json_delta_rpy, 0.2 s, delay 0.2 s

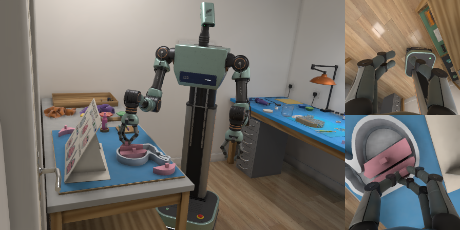R 571 -247 85, 20 0 -98, 21 -98 5, 0, tips 0 -11 145, 12 16 147, -12 -4 141. L 443 281 55, 0 0 -100, 0 -100 0, 30, tips 0 24 146, 12 -23 147, -12 -23 147. Base. Camera 1942 368 691, -92 -26 -29, -29 95 8

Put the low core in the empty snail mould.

{"right": {"position": {"x": 0.8, "y": -0.1, "z": -6.4}}, "left": {"grip": 0.23}}
